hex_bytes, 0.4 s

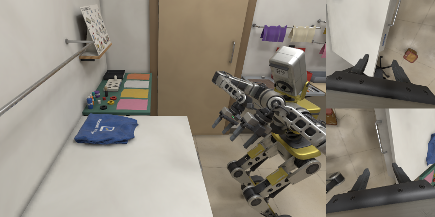R 329 659 983, -52 85 -2, -85 -52 -3, 65. L 330 533 702, -50 86 -2, 86 50 3, 65. Base. Camera 1526, 1 48 88, 100 -2 0

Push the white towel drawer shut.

76A81066F82C8097FE606800800800800800800611800800800
